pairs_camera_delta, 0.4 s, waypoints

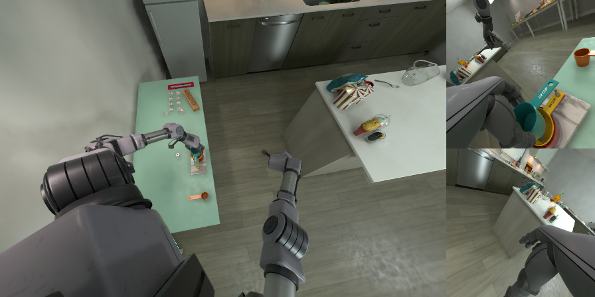R 316 74 867, 0 40 92, 81 -54 24, 96, tips 15 -12 123, 26 105 124, 5 106 125, -16 106 122, -40 102 103. L -181 8 968, 0 40 91, -98 -17 7, 58, tips 15 -8 124, 24 -80 126, 5 -81 125, -12 -43 56, -28 -40 51. Base. Camera 1030, 0 -40 -92

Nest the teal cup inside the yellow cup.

R: position x=+0 y=+0 z=+0 thumb thumb_x=+0 thumb_y=+0 thumb_z=+0 | L: position x=+0 y=+10 z=+16 rotation rx=-1.0 ry=+0.7 rz=-0.9 grip=-15 thumb thumb_x=+1 thumb_y=-20 thumb_z=-2 index index_x=-1 index_y=+10 index_z=-1 middle middle_x=+0 middle_y=+10 middle_z=-2 ring ring_x=+0 ring_y=+0 ring_z=+0 little little_x=+0 little_y=+0 little_z=+0 | base forward=+0 left=+0 turn_left=+0.0
